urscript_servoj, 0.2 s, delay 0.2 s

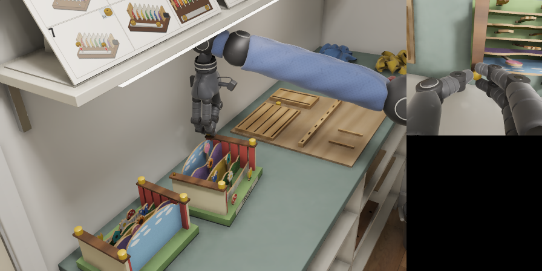R joints 32 16 32 72 -17 -107 -71, 807 -690 958, 1 0 -100, 61 79 0, 2, tips 0 -13 176, 15 10 178, -15 13 178. Torso joints 944. Base. Camera 984 385 1595, -12 -84 -52, -98 19 -7
servoj([0.5556, 0.2777, 0.5635, 1.2593, -0.2944, -1.8667, -1.2456])
rq_move(252)
set_thumb([0.000, -0.013, 0.176])
set_index([0.015, 0.010, 0.178])
set_middle([-0.015, 0.013, 0.178])
set_torso([0.944])
set_base([0.000, 0.000, 0.0000])

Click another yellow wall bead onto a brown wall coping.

servoj([0.5534, 0.2779, 0.5628, 1.2540, -0.2946, -1.8591, -1.2448])
rq_move(255)
set_thumb([0.000, -0.001, 0.171])
set_index([0.015, 0.005, 0.176])
set_middle([-0.015, 0.002, 0.173])
set_base([0.000, 0.000, -0.0002])
